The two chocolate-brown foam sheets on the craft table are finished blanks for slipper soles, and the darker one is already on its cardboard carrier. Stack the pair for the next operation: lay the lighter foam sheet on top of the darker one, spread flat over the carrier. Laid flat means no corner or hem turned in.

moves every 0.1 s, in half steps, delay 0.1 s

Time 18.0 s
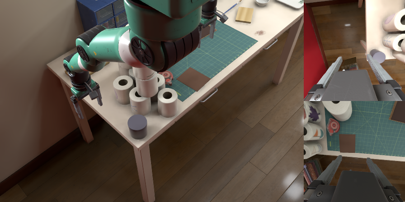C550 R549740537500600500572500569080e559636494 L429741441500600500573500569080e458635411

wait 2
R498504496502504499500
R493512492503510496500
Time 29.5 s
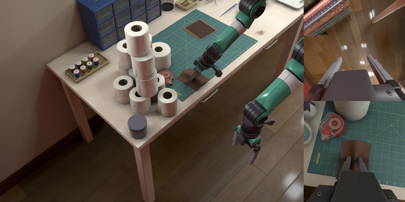C550 R536791530469591528567500574022e594693534 L572768406500600500450500587080e609662427

R502470504495500516500
R502470504496500522500
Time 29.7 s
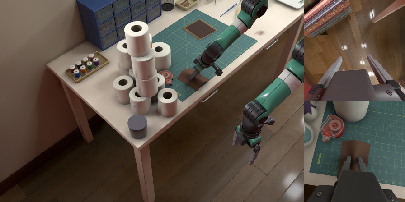C550 R536789531466590527567503574022e599695537 L572768406500600500450500587080e609662427

R500468504496500522500
R502462512496500522500
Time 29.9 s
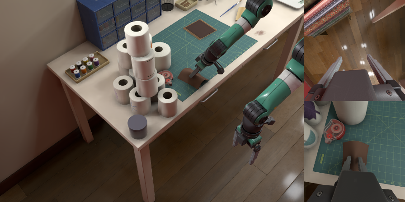C550 R536786531460588526567509574022e605696539 L572768406500600500450500587080e609662427

R502456521496500522500
R505462531501500518500
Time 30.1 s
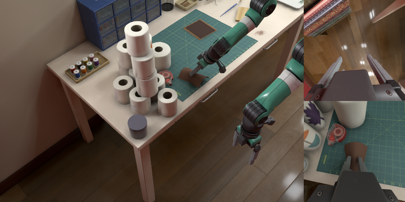C550 R536783532454586525566514574022e610696542 L572768406500600500450500587080e609662427

R505472534
R502484524
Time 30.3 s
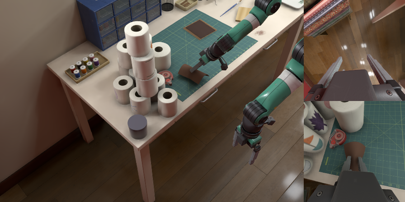C550 R537779535450583525565517574022e614696545 L573768406500600500450500587080e609662427

R499492512501500502500
hold
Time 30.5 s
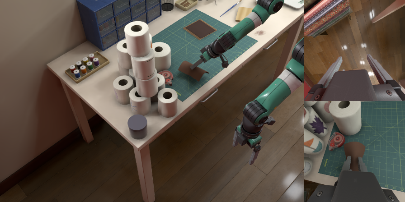C550 R537778537449582525565518574022e615696546 L573768406500600500450500587080e609662427

hold
hold
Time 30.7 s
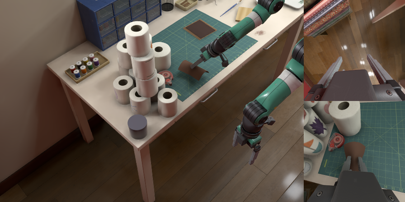C550 R537778537449582525565518574022e615696546 L573768406500600500450500587080e609662427

R504500525503502496500
R508500553503504494500
